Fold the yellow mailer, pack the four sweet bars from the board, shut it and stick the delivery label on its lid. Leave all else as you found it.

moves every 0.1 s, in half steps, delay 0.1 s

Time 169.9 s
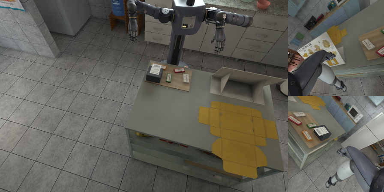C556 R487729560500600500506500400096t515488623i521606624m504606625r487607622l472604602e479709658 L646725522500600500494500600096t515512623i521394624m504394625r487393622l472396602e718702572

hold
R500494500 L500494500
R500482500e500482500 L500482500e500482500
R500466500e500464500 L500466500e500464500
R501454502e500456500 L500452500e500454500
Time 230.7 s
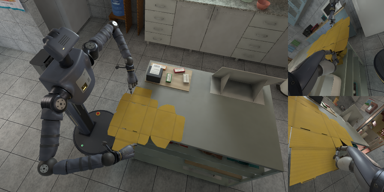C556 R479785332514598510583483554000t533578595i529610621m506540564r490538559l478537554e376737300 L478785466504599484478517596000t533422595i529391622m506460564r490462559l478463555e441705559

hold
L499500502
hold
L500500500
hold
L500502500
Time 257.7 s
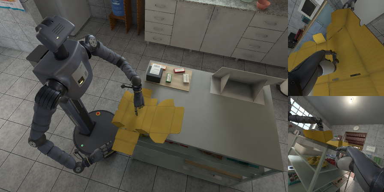C556 R442801344561554558557419514000t533578595i528610622m506540564r490538559l478537554e344754342 L495779415518598506502494600000t533422595i529390622m506460564r490462559l478463555e458750505

R547496488503500491500
R529478493503500495500e516510506 Li502515504
R515460500e489502514 Li501516504
R509446508i501501499
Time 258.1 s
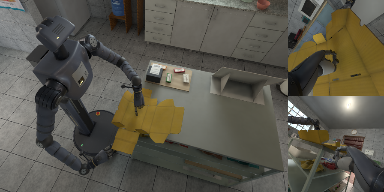C556 R448796343564549559553416513000t533578595i528610622m506540564r490538559l478537554e348757344 L495779415518598506503494600000t533422595i529390622m506460564r490462559l478463555e458751505

R509442516
R515446523499500502500i501501499
R519454528498500507500
R527462534497500518500
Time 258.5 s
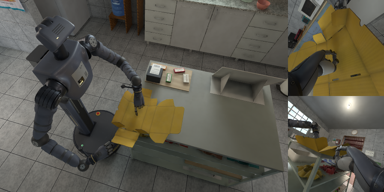C556 R450784348563552558555418513000t533578595i529608622m506540564r490538559l478537554e342754344 L495779415518598506502494600000t533422595i529390622m506460564r490462559l478463555e458750505

R533468542495500525500i501503499e484472461
R536476550494500521500e495476462
R534488557496500514500e506490477
R532498559498500507500e511504495
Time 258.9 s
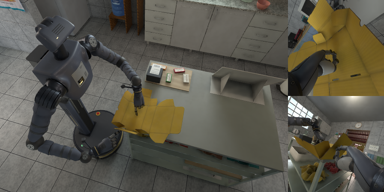C556 R456779358555562557566427516000t533578595i530613620m506540564r490538559l478537554e341749337 L495779414518598506502494600000t533422595i529391622m506460564r490462559l478463555e458750505

R530506560i499497501e514512504
R526508551i498496502
R518510539i497496502 Li502516504
R513508521i497496502
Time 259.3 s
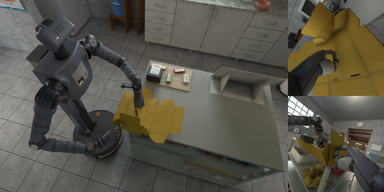C556 R460779369554562557567427516000t533578595i531613620m506540564r490538559l478537554e343752338 L495779415518598506502494600000t533422595i529390621m506460564r490462559l478463555e458751505

R509506508i497495502
R503504491
R498500473
R491496455i498495502
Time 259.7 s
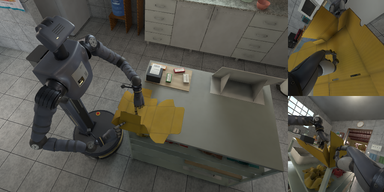C556 R461779369554562557567427516000t533578595i529611621m506540564r490538559l478537554e344752339 L495779415518598506502494600000t533422595i529390621m506460564r490462559l478463555e458751505

R483494442i499497501 Li502516504
R476498440
R470502442i501500500e480480487
R471504450i501502499
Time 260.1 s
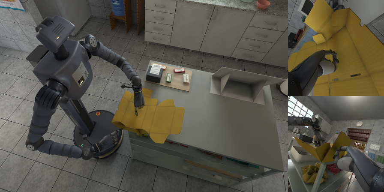C556 R455778356554563556567428516000t533578595i527607623m506540564r490538559l478537554e340748336 L495779415518598506502494600000t533422595i529390621m506460564r490462559l478463555e458751505

R468506462i502503499
R460504478
R450502492 Li501516504
R444502500
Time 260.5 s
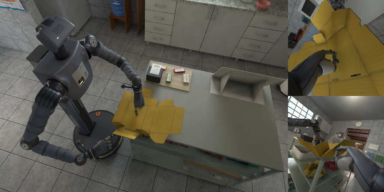C556 R445778351554563556567428516000t533578595i529609622m506540564r490538559l478537554e333744338 L495779415518598506502494600000t533422595i529390621m506460564r490462559l478463555e458751505

R447502503501500502500e458474519
R470502503e473480508
hold
R504502499
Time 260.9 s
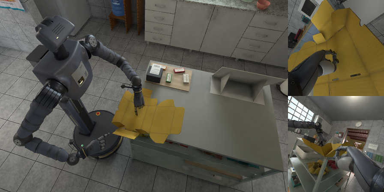C556 R437778351554563556568428516000t533578595i529610622m506540564r490538559l478537554e327741341 L495779415518598506502494600000t533422595i529390621m506460564r490462559l478463555e458750504

hold
R503498503498500501500
R500482521492494502500
R497462540487486506500
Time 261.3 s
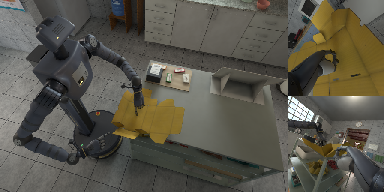C556 R437776353552565555568429519000t533578595i529610622m506540564r490538559l478537554e326739340 L495779415518598506502494600000t533422595i529390621m506460564r490462559l478463555e458750505

R501450552484482509500
R510448555481480512500e508442422 Li501516505
R524450551481480512500e537438399
R537456545483480513500
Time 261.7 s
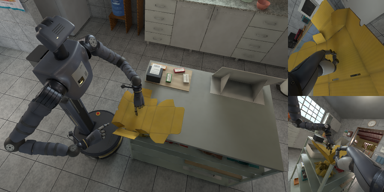C556 R437766365539576552569438539000t533578595i529610622m506540564r490538559l478537554e328727323 L495779415518598506502494600000t533422595i529390621m506460564r490462559l478463555e458751505

R546466534483482513500
R549476525484486511500
R548482521486488510500e594462437
R548486515487490512500e580496466
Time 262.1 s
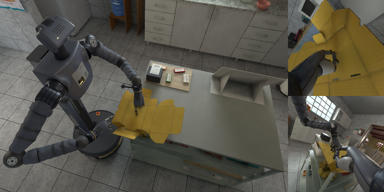C556 R446760372525585546568450554000t533578595i529610622m506540564r490538559l478537554e349715303 L495779415518598506503494600000t533422595i529390622m506460564r490462559l478463555e458750505

R551492510486492510500e564534491 Li502516504
R553496511486492510500e562564511
R564500512481490514500e581590528
R583508513474490518500e616596538
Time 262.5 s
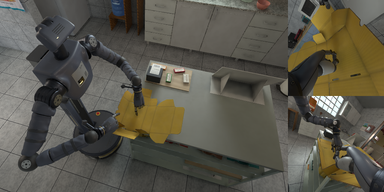C556 R457759374514592537568464564000t533578595i529610622m506540564r490538559l478537554e365728305 L495779415518598506502494600000t533422595i529390622m506460564r490462559l478463555e458750505

R591518512468492520500e641570537
R589524513464492519500
R577532513463494517500 Li501516503
R564536512463496515500
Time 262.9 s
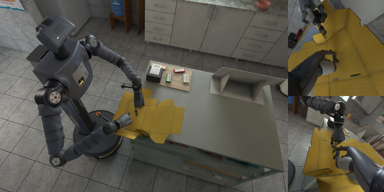C556 R474764377499599513567492574000t533578595i529610622m506540564r490538559l478537554e395739313 L495779415518598506502494600000t533422595i529390621m506460564r490462559l478463555e458751505

R552538512464498513500
R539538511469500509500 Li501517504
R523540508481500506500 Li501517504
R511542501492500502500
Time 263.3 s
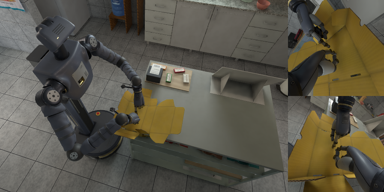C556 R482773378491599490566513574000t533578595i529610622m506540564r490538559l478537554e409740320 L495779415517598506502494600000t533422595i529390621m506460564r490462559l478463555e458751504

R505538496 Li501518505
R501532498
R501528496
R500524494
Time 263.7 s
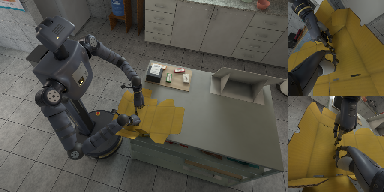C556 R482779378491599490566513574000t533578595i529610621m506540564r490538559l478537554e407742321 L495779415518598506502494600000t533422595i529390621m506460564r490462559l478463555e458751504

R497530490
R497536490
R498538492 Li501518505
Ri498496502
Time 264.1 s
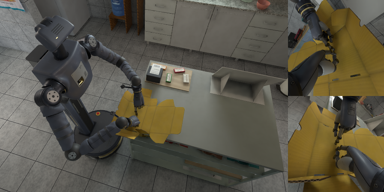C556 R481780377495600494566508574000t533578595i530614620m506540564r490538559l478537554e404742320 L494779414518598506502493600000t533422595i528390621m506460564r490462559l478463555e458751504

R501532498490500509500 Li502517505
R501532498i497494502
Ri497493503 Li503517505
L502528508
Ri497493503 L502516501i503517504
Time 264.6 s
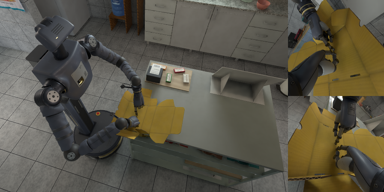C556 R481780377496600495566507575000t533578595i530613620m506540564r490538559l478537554e404742319 L494779415518598506502493600000t533422595i528390622m506460564r490462559l478463555e458751504

Ri496492503 L503502497i504516504
Ri496491503 L503490497i503516504
L504476499i502511502
Ri495491504 L506460498i500501500
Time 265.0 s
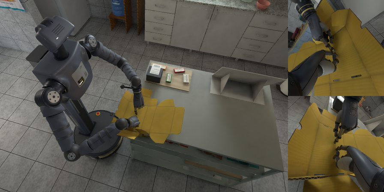C556 R482780377496600496566506575000t533578595i530612620m506540564r490538559l478537554e404742319 L494777414518598512502488599000t533422595i531405626m506460564r490462559l478463555e461749501

L502462506500500500500i499488497
Ri495490504 L493478519492498502500i498485496
L482492539483496505500i498490497e462510555
L470498559473494508500i499495498e434512586
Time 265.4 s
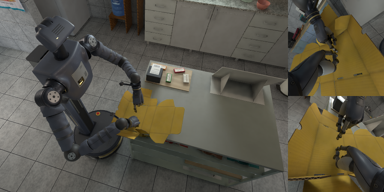C556 R482780377496600496566506575000t533578595i530612621m506540564r490538559l478537554e404742319 L492769417517598508502491600000t533422595i530394623m506460564r490462559l478463555e459749507

L458496575465492508500
Ri495489503 L452492585461492508500
L450490586461494508500i500499500
Ri495489503 L451490581464494506500
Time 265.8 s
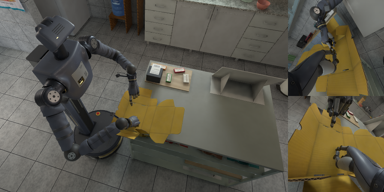C556 R482780377496600496566506575000t533578595i529611621m506540564r490538559l478537554e404742319 L481767433512598482496518598000t533422595i529391621m506460564r490462559l478463555e437745534

Ri495489504 L453494574467494508500
Ri495488504 L457504565469492507500
L461512559472492504500
L463524557474490504500
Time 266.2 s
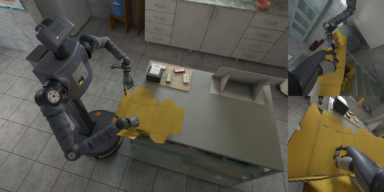C556 R482780377496600496566506575000t533578595i529611621m506540564r490538559l478537554e404742319 L470766447510591459490542590000t533422595i529390622m506460564r490462559l478463555e416729553

L464536553476488503500
L469542545480488502500
Ri495487504 L477546534485490500500
L497546518492494500500
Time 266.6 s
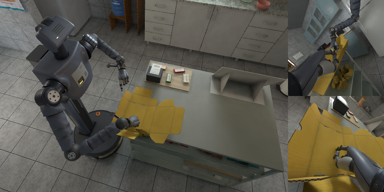C556 R482780377496600496566506575000t533578595i529611621m506540564r490538559l478537554e404742319 L461772458513582445483557581000t533422595i529390622m506460564r490462559l478463555e391731549

Ri495487505 L518544505496498501500
L535542498
Ri495486505 L541540496
Ri495488504 L542524494
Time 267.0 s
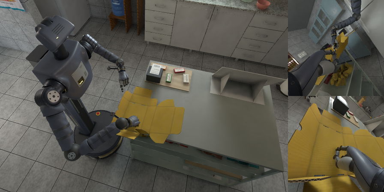C556 R482780377496600496566506575000t533578595i529611621m506540564r490538559l478537554e404742319 L464780459514581443481559578000t533422595i529390622m506460564r490462559l478463555e391737545

L543504489
L548488486
Ri496489503 L554482484e554504507
L554484480
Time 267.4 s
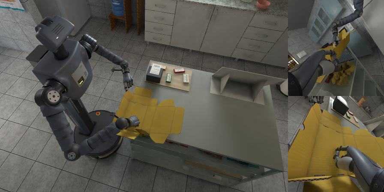C556 R482780377496600496566506575000t533578595i529611622m506540564r490538559l478537554e404742319 L474781457514581443482559579000t533422595i530390622m506460564r490462559l478463555e402741544

L553488474i499500499
Ri495487503 L542490465i498499499
L529490458501500502500
Ri495486504 L515488458507506502500i498499500
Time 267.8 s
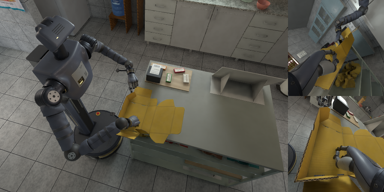C556 R482780377496600496566506575000t533578595i529611621m506540564r490538559l478537554e404742319 L483778451514581443482559579000t533422595i529392622m506460564r490462559l478463555e413743542

L505484461515512502500i499497499
L497482463522516504500i500498500
L494482466526520505500
L488486468526524505500i501497499
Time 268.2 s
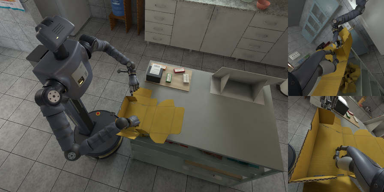C556 R482780377496600496566506575000t533578595i529610621m506540564r490538559l478537554e404742319 L482774443507588453489548587000t533422595i528391622m506460564r490462559l478463555e428739544

L483492470526524503500
L481500472523528501500
L482508476517532501500i501498499
Ri495486505 L484516480509532502500
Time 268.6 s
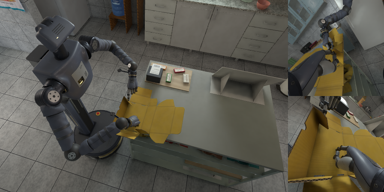C556 R482780377496600496566506575000t533578595i529610621m506540564r490538559l478537554e404742319 L477773438498595469507531595000t533422595i528389621m506460564r490462559l478463555e440740539

Ri495485505 L484520482504530501500
L486520488502522499500i502500500
Ri496486504 L490518495500514500500
L496512499
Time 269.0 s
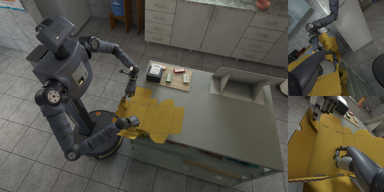C556 R482780377496600496566506575000t533578595i529610622m506540564r490538559l478537554e404742319 L473777435493596473525528593000t533422595i529389621m506460564r490462559l478463555e443742534

L502504499499500502500i501501500
L512496505494490502500i501501501
L522490510490482503500i501501501
L527488515486476502500i500502501
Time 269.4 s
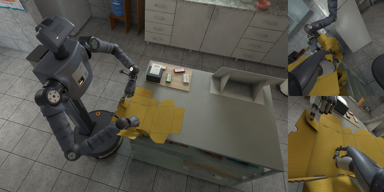C556 R482780377496600496566506575000t533578595i529610622m506540564r490538559l478537554e404742319 L473777436493595470522531593000t533422595i530389621m506460564r490462559l478463555e440741537

L529486519482472503500i500501500
L526490526482472503500
Ri495486503 L521492527484476501500i500501500
L508484521488484502500i499500500
